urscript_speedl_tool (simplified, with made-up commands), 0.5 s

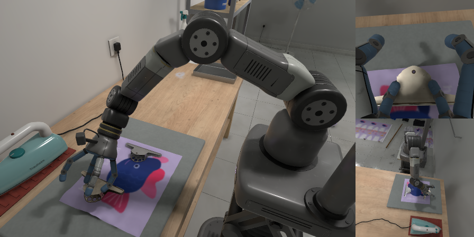R -214 464 338, -33 68 -66, -40 53 75, 84, tips 0 -59 123, 58 0 123, 0 38 124, -41 0 124. Camera 585, 2 60 80, 100 -3 0

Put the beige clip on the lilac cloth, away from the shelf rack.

speedl(in_tool([-0.046, 0.013, 0.103, 0.05, -0.05, -0.07]), a=5)
rq_move(116)
set_thumb([0.000, 0.000, 0.000])
set_index([0.000, 0.000, 0.000])
set_middle([0.000, 0.000, 0.000])
set_ring([0.000, 0.000, 0.000])
